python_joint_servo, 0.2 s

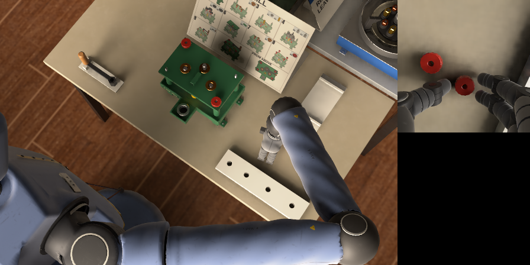R joints 96 54 -124 111 -62 -7 -50, 650 -376 786, -1 0 -100, -97 -24 1, 39, tips 0 -32 176, 15 31 177, -15 30 178. Torso joints 733. Base. Camera 196 -504 2509, 19 20 -96, 59 -81 -5
arm.servo_j([1.671, 0.948, -2.157, 1.931, -1.078, -0.114, -0.872])
arm.gripper.move(0.039)
arm.move_thumb(0.000, -0.032, 0.176)
arm.move_index(0.015, 0.031, 0.177)
arm.move_middle(-0.015, 0.030, 0.178)
torso.move(0.733)
base.move(0.000, 0.000, 0.000)

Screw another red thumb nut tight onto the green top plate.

arm.servo_j([1.664, 0.947, -2.156, 1.930, -1.071, -0.121, -0.874])
arm.move_index(0.015, 0.030, 0.177)
arm.move_middle(-0.015, 0.030, 0.177)
